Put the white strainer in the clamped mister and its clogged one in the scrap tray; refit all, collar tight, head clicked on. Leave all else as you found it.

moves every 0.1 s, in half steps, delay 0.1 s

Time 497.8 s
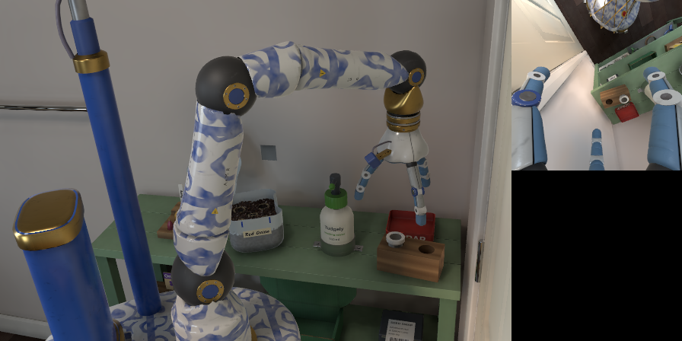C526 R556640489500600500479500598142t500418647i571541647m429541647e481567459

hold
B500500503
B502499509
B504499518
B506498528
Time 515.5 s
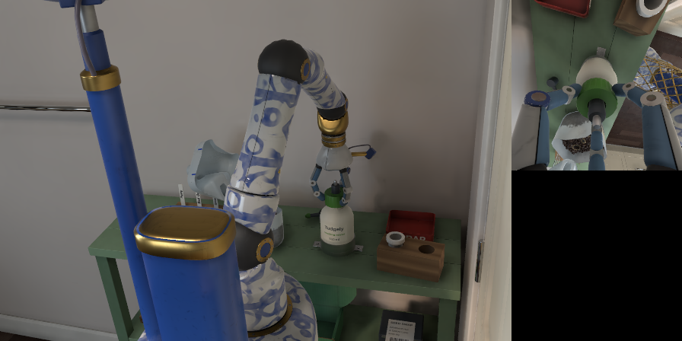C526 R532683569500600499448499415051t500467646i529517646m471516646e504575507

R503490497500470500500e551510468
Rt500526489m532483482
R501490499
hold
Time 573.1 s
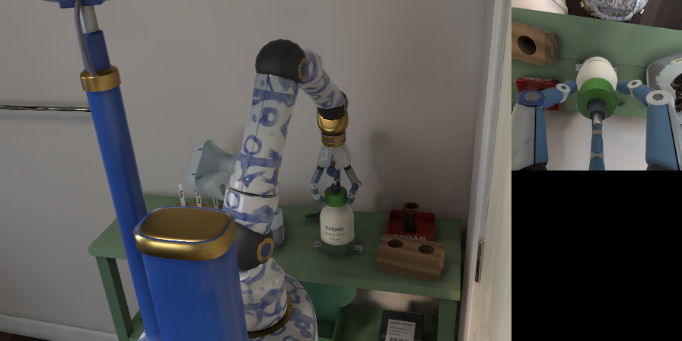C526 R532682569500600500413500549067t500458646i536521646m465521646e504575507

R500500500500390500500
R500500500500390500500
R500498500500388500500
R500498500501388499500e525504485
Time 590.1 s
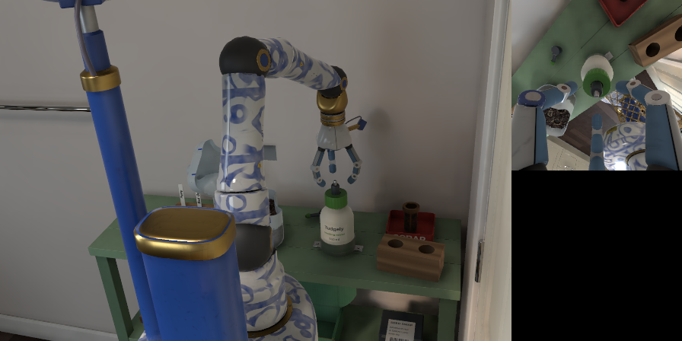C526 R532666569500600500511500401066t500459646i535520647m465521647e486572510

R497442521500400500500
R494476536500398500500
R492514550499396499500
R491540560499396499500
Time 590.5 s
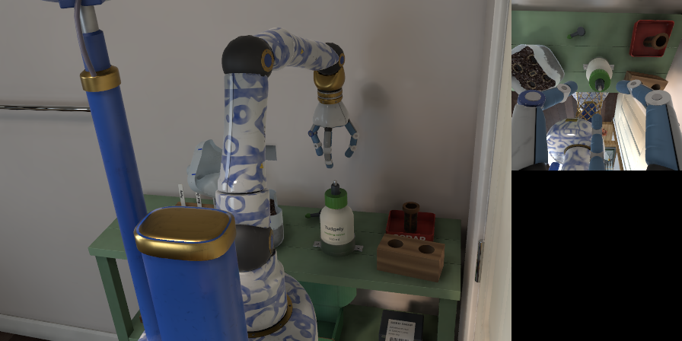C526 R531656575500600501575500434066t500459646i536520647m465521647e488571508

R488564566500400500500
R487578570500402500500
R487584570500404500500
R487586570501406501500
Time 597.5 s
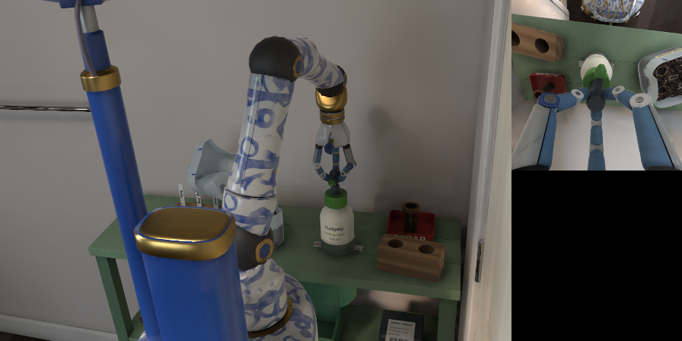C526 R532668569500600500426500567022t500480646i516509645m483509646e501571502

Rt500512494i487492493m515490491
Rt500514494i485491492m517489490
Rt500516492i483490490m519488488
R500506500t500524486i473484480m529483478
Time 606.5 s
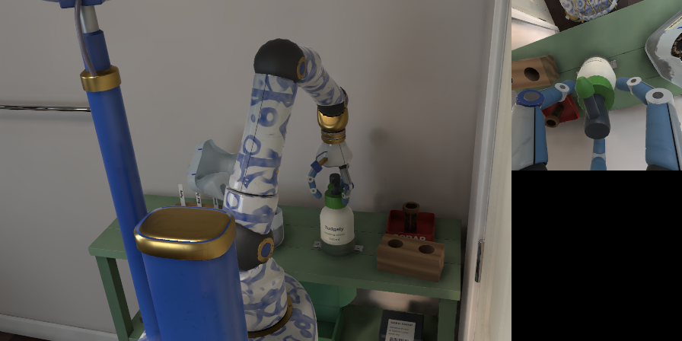C526 R532678569499600500456500590074t500455647i540519647m463527646e502573506

R495402490500482500500t500499500
R489404479499484499500m499499500
R477418457499488499500
R464434436
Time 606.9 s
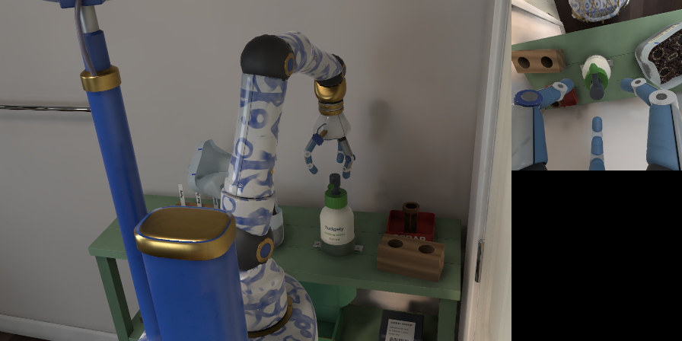C526 R530656566500600500444500583079t500453647i541524646m459524647e493568494

R457446425499498501500
R459456427
R469468442
R477478460
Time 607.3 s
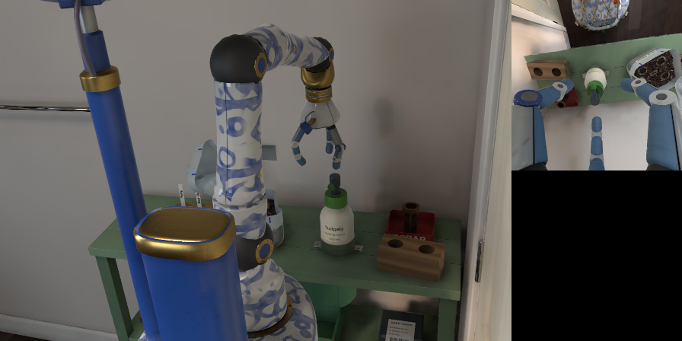C526 R523646553500600501443500582079t500453647i541524646m458524647e483565483

R489490479
hold
R500500500
hold
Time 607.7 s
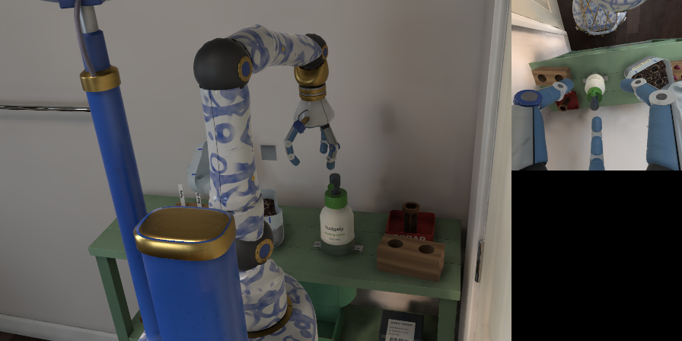C526 R520643547500600500443500582079t500453647i541524646m458524647e479564478

hold
hold
hold
hold
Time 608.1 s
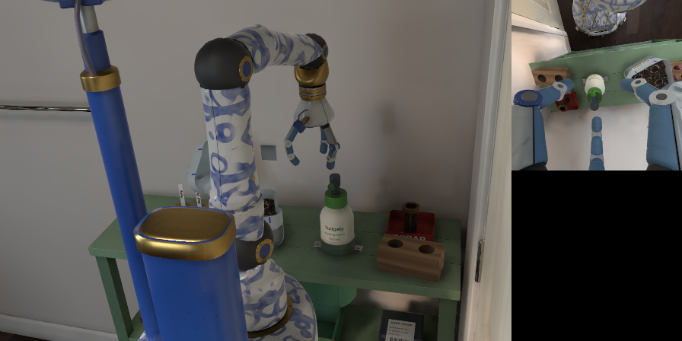C526 R520643547500600500443500582079t500453647i541524646m458524647e479564478

hold
hold
hold
hold
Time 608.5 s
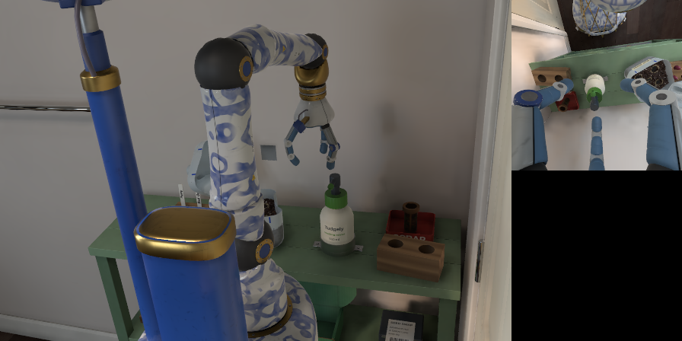C526 R520643547500600500443500582079t500453647i541524646m458524647e479564478

done
